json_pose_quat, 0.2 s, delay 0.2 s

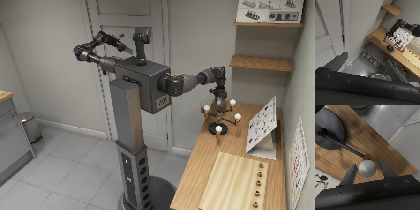R 671 -220 137, 0 0 -100, 27 96 0, 63. L 388 508 519, 59 -59 -56, -64 -76 13, 110. Base. Camera -938 -1142 1186, 60 62 -50, 70 -72 -5
{"right": {"position": [0.671, -0.220, 0.137], "rotation": [0.001, -0.137, -0.991, 0.000], "gripper": 0.063}, "left": {"position": [0.388, 0.508, 0.519], "rotation": [0.215, 0.839, -0.273, 0.419], "gripper": 0.110}, "base": [0.000, 0.000, 0.000]}

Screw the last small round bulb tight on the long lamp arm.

{"right": {"position": [0.671, -0.220, 0.169], "rotation": [0.001, -0.139, -0.990, 0.000]}}
